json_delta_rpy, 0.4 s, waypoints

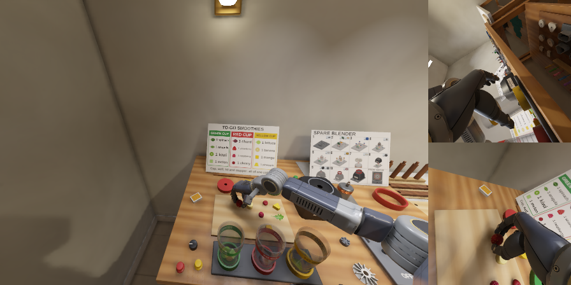R 552 -66 62, -1 0 -100, 69 72 0, 24, tips 15 27 124, 23 65 126, 6 67 125, -10 41 62, -22 40 56. L 281 -256 66, 98 1 -18, -1 100 0, 96, tips 15 12 123, 21 -106 124, 4 -106 125, -13 -107 122, -27 -102 104. Base. Camera 124 7 614, 86 8 -50, 9 -100 0

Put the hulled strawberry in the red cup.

{"right": {"position": {"x": -35.8, "y": -14.1, "z": 88.3}, "rotation": {"roll": 0.1, "pitch": -0.1, "yaw": 7.3}, "grip": 0.10, "thumb": {"thumb_x": -0.3, "thumb_y": 3.6, "thumb_z": -0.3}, "index": {"index_x": 0.0, "index_y": -1.5, "index_z": -0.2}, "middle": {"middle_x": 0.0, "middle_y": -1.3, "middle_z": -0.3}, "ring": {"ring_x": -0.1, "ring_y": 0.2, "ring_z": -0.2}, "little": {"little_x": 0.7, "little_y": -0.4, "little_z": 0.3}}, "left": {"position": {"x": -0.5, "y": 0.0, "z": 0.2}, "thumb": {"thumb_x": 0.1, "thumb_y": -0.3, "thumb_z": 0.3}, "index": {"index_x": -0.3, "index_y": 0.2, "index_z": -0.2}, "middle": {"middle_x": 0.0, "middle_y": 0.1, "middle_z": -0.1}, "ring": {"ring_x": -0.1, "ring_y": -0.1, "ring_z": 0.0}, "little": {"little_x": -0.6, "little_y": -3.0, "little_z": -1.9}}}
